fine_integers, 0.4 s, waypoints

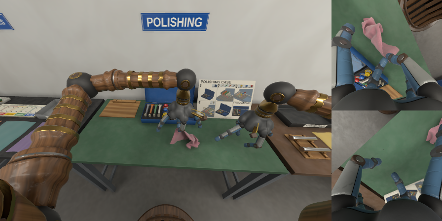R 477 -392 999, 0 0 -100, 99 14 0, 49, tips 0 -34 179, 146 0 157, 0 34 179, -146 0 158. L 515 -58 1026, 0 0 -100, -99 -15 0, 0, tips 0 9 180, 116 0 177, 0 -9 178, -116 0 177. Base. Camera 120 0 1500, 75 3 -66, 4 -100 0
47693,-39223,99928,-20587,-23729,-39,4915,0,-3440,17883,14607,2,15744,3,3434,17894,-14600,2,15752,51484,-5797,102591,-23778,20514,7,0,0,898,17992,11583,-4,17714,25,-898,17837,-11585,-27,17714,0,0,0

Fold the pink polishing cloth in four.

47699,-39221,99907,-20592,-23731,-26,4947,0,-3444,17929,14648,2,15769,3,3473,17939,-14584,2,15767,50418,-1369,99191,-23780,20512,74,46,0,-1394,16452,11545,-4,17731,23,2079,15711,-11591,-27,17697,0,-3,-3
